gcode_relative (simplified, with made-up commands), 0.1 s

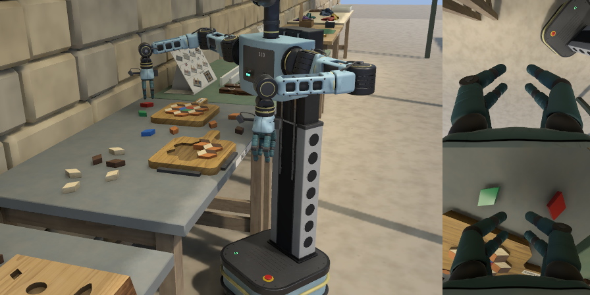R 298 -635 86, 0 1 -100, -42 -91 -1, 28, tips 19 -22 131, 19 22 131, -19 22 131, -19 -22 131. L 394 388 116, 0 0 -100, -81 -59 0, 31, tips 18 24 131, 19 -24 131, -19 -24 131, -19 24 131. Base. Camera 1291 1486 672, -52 -78 -35, -83 56 -1

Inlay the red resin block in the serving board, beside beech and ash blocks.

T1 G91 G1 X-7.4 Y-22.2 Z-9.5 A0.4 B0.0 C-0.3 S28.1
T2 G91 G1 X0.0 Y-0.3 Z0.1
